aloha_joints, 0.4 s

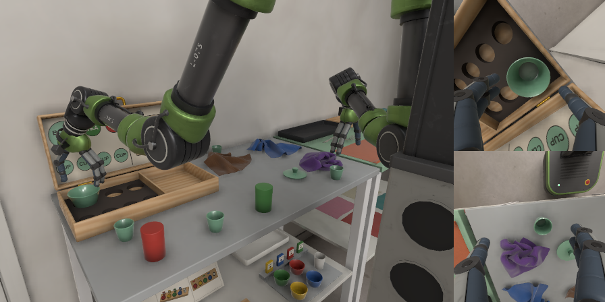R joints 33 -16 131 -32 -90 -130, 299 -431 973, 0 0 -100, 0 100 0, 126, tips 0 -75 146, 12 74 147, -12 74 147. L joints 11 25 77 -21 -67 -147, 662 371 950, 1 0 -100, 75 66 1, 96, tips 0 57 145, 12 -55 147, -12 -56 147. Torso joints 718. Base. Camera -204 505 1290, 75 -58 -32, -62 -79 -1
[0.194, 0.437, 1.351, -0.358, -1.176, -2.574, 0.76, 0.000, 0.057, 0.145, 0.012, -0.055, 0.147, -0.012, -0.056, 0.147, 0.576, -0.285, 2.283, -0.566, -1.569, -2.272, 1.00, 0.000, -0.075, 0.146, 0.012, 0.074, 0.147, -0.012, 0.074, 0.147, 0.718, 0.000, 0.000, 0.000]

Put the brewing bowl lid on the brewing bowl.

[0.185, 0.424, 1.392, -0.354, -1.205, -2.586, 0.75, 0.000, 0.053, 0.145, 0.012, -0.052, 0.147, -0.012, -0.052, 0.147, 0.576, -0.286, 2.283, -0.565, -1.569, -2.273, 1.00, 0.000, -0.075, 0.146, 0.012, 0.074, 0.147, -0.012, 0.074, 0.147, 0.718, 0.000, 0.000, 0.000]
